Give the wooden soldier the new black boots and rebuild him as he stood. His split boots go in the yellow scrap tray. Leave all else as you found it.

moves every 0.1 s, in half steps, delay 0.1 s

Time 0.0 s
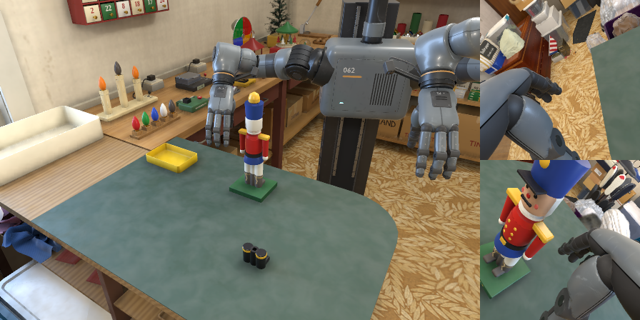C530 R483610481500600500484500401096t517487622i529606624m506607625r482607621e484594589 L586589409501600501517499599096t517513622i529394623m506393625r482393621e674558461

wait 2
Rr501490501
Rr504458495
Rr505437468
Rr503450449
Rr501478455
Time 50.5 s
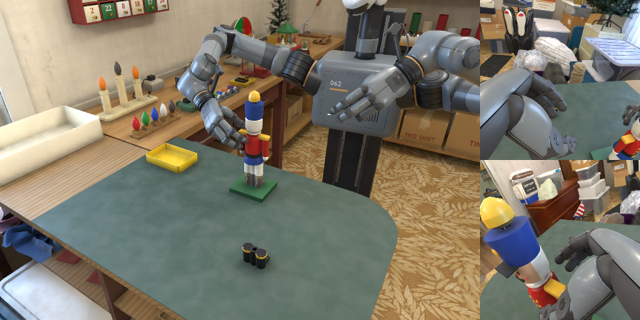C530 R497605467580559488484500401063t517507623i527587625m506586625r487540567e479566583 L552574437440571537552500586036t517479624i526427625m506427625r487460567e675580446

R523518498t500504500m500497500
R515510500t500506500i500497500m500495500
R504504499m500495500
Rt500505500m500495500
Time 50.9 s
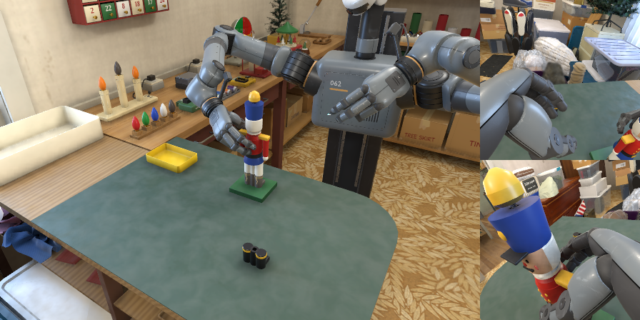C530 R502609466580559488484500401057t517511623i527585625m506583625r487540567e479566583 L552574437440571537552500586036t517479624i526427625m506427625r487460567e675580446

Rt500504500i500497500m500495500
Rt500504500i500497500m500495500
Rt500503500i500497500m500494500
Rt500503500i500496500m500499500
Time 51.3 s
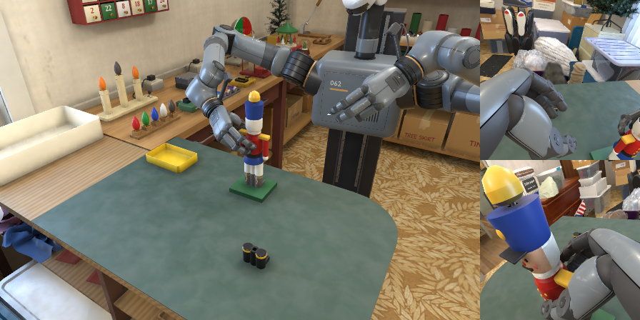C530 R502609466580559488484500401048t517515623i527582625m506578625r487540567e479566583 L552574437440571537552500586036t517479624i526427625m506427625r487460567e675580446

Rt500504500i500495499
Rt500499500i500495499
Ri500498500
Rt500504500i500498500m500496499
Rt501510499i500495500m500494499r500500497
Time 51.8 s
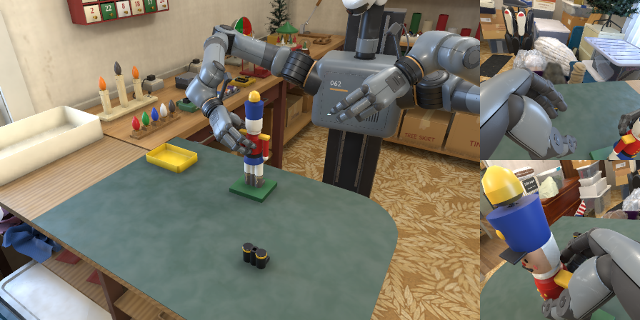C530 R502609466580559488484500401044t517517624i526578625m506577625r487540566e479566583 L552574437440571537552500586036t517479624i526427625m506427625r487460567e675580446

Rt501514498i499493499m500493498
Rm500493498r500500497
Rt501513498i499492499m500492498r500500497
Rr500500497
Rr500500497
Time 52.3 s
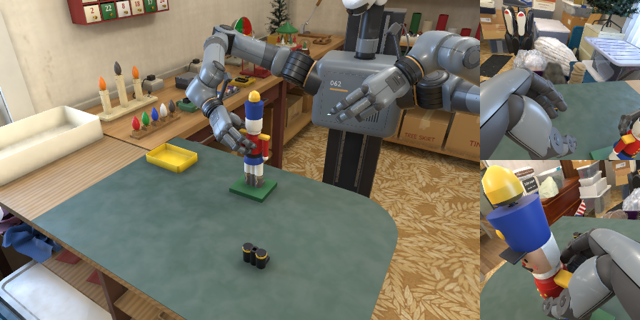C530 R502609466580559488484500401042t517518624i526577625m506576625r487540563e479566583 L552574437440571537552500586036t517479624i526427625m506427625r487460567e675580446

R502498501r500500497
R502492501
R502484501r500501498
R499478502
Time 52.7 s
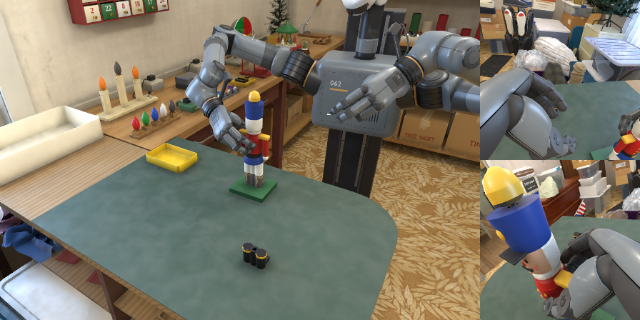C530 R502609466580559488484501401042t517518624i526577625m506576625r487540559e479566583 L552575437440571537552500586036t517479624i526427625m506427625r487460567e675580446

R499474502
R500464500498500499500r500501499
R502454501
R499440502
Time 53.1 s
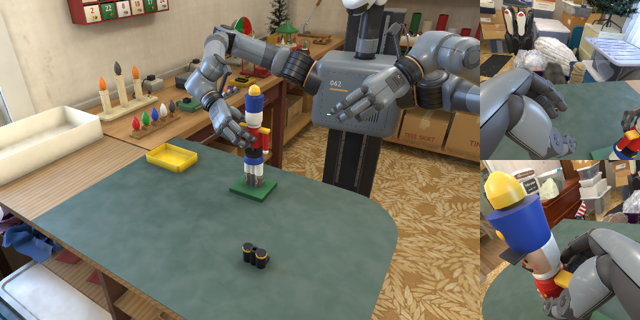C530 R502603466580559488484500401042t516518624i526577625m506576625r487541558e479566584 L552574437440571537552500586036t517479624i526427625m506427625r487460567e675580446

R500428500r500501499
R500424500
R500424500 L499500502
R500424500 L492510506
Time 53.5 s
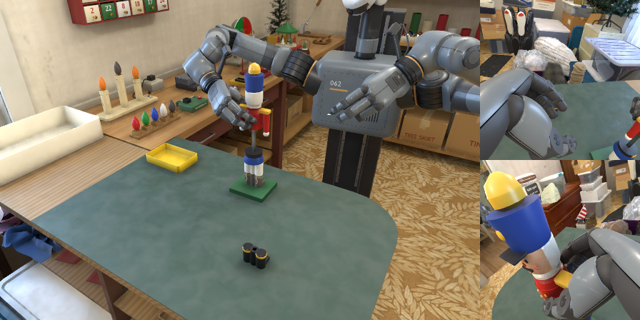C530 R502588466580559487484500401042t516518624i526577625m506576625r486543556e480565585 L552574437440571537552500586036t517479624i526427625m506427625r487460567e675580446

R500426500 L483524510
R500426500 L471540517
R500432500 L460554525
R495444503 L451566528500498500500
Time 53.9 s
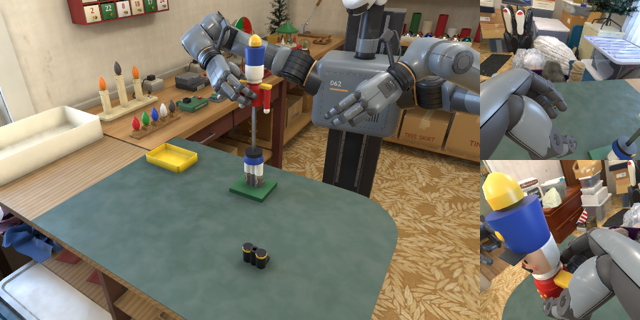C530 R502572466580559487484500401042t516518624i526576625m506576625r486543556e480563584 L548580439440571537552500586036t517479624i526427625m506427625r487460567e673581445

R490458506500502500500 L446572533
R477476515500506500500 L444574533
R463490523500510500500 L446574533
R448496534501514498500e504528530 L446576533500498500500
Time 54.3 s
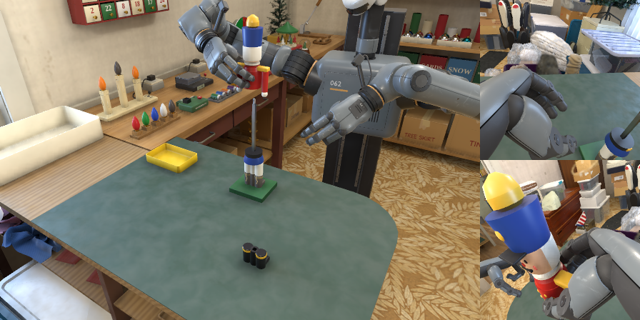C530 R500563467579559486482500402042t516518624i526576625m506576625r486543556e480562583 L537595446440571536551500586036t517479624i526427625m506427625r487460567e665585441

R438500539499516498500e505540535 L444574533
R437500541498518499500 L443574534
R437504541500518500500 L446574533
R448512534502516501500 L453568529500498500500
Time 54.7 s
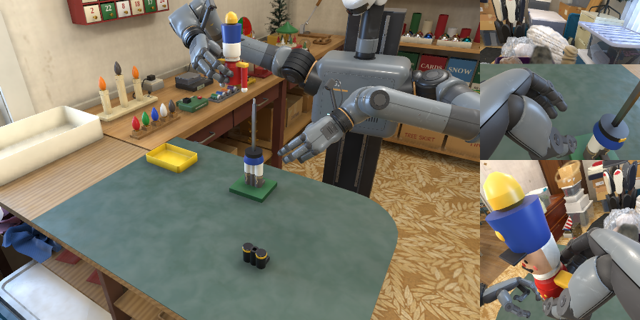C530 R487562475578558475470499405042t516518624i526576625m506576625r486543556e481570590 L525612453439571536551500586036t517479624i526427625m506427625r487460567e653591438

R460522525501512502500 L458558524
R477538515 L468544518
R490548508500502500500 L480530513
R498544501 L490514508
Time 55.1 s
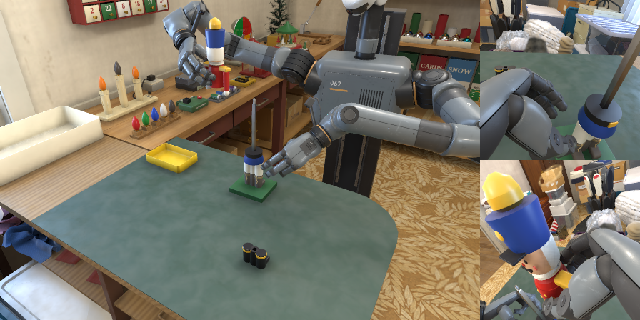C530 R477569481575559469462500408042t516518624i526576625m506576625r486543556e484576596 L515625459439571536550499586036t517479624i526427625m506427625r487460567e641598438

R502532501
R502516501
R499504502 L500500500
R499500502 L500500500
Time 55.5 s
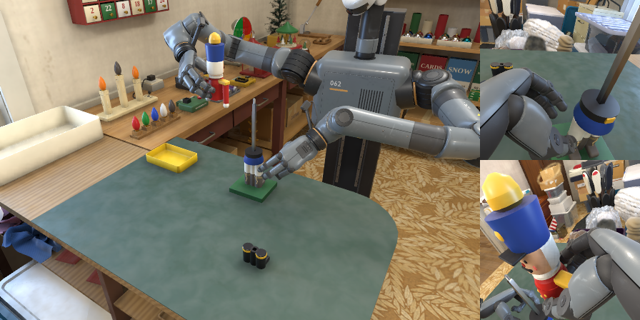C530 R477575481575559469461500408042t516518624i526576625m506576625r486543556e484577597 L514627460439571536550500587036t517479624i526427625m506427625r487460567e641599438

hold
hold
hold
hold
R502498499 L502498501
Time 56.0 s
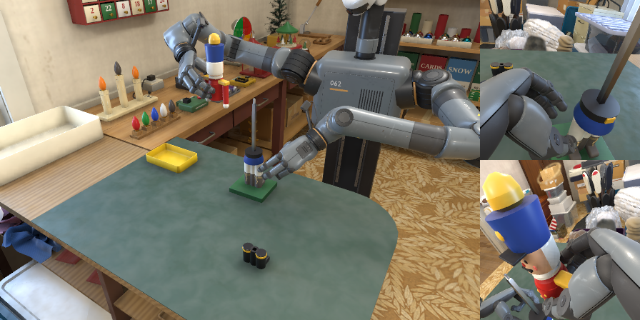C530 R477575481575559469461500408042t516518624i526576625m506576625r486543556e484577597 L514627460439571536550500587036t517479624i526427625m506427625r487460567e641599438

hold
hold
hold
L497510505
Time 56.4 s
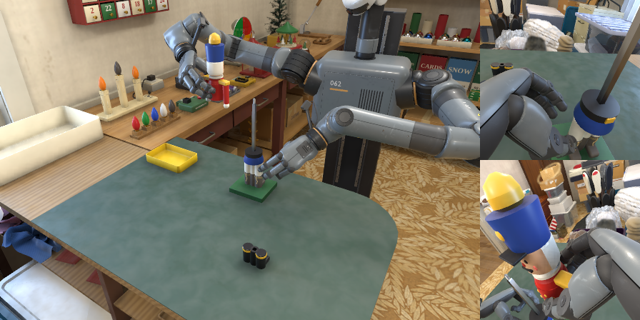C530 R477575481575559469461500408042t516518624i526576625m506576625r486543556e484577597 L514626460439571536550500587036t517479624i526427625m506427625r487460567e641599438

L491522510500502500500
L486530515
L481534516
L477534517
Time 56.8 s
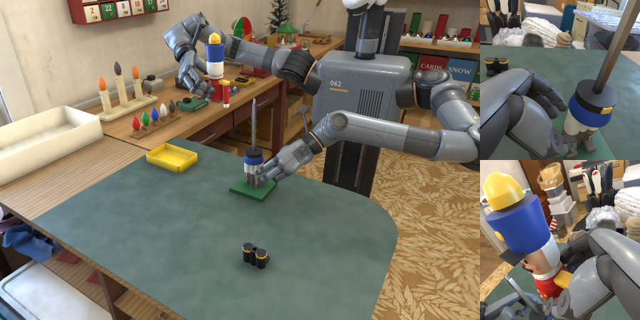C530 R477575481575559469461500408042t516518624i526576625m506576625r486543556e484577597 L512632462439571536551500586036t517479624i526427625m506427625r487460567e639601438

L475530516
L478524513
Rt503514498m500493499 L485518510t500497500i500503500m500503500
R500498500 L492510506t500495500i500505500m500505500
